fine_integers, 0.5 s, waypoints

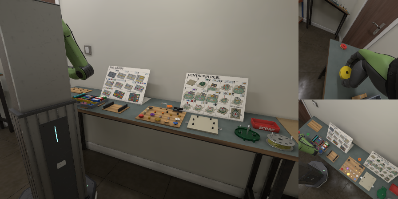R 356 -271 70, 1 -1 -100, 96 -29 1, 40, tips 15 17 124, 24 73 125, 6 73 125, -10 41 58. Base. Camera -952 321 455, 53 -78 -32, -82 -57 3
35581,-27080,7034,25189,18609,-7,4037,1522,1747,12421,2360,7310,12529,620,7257,12514,-1018,4103,5769,0,0,0

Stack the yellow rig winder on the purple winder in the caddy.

35062,-26917,7124,25286,18635,-2,2588,1622,3551,12052,2254,6371,12339,608,6308,12227,-1019,4191,5595,-12,0,0
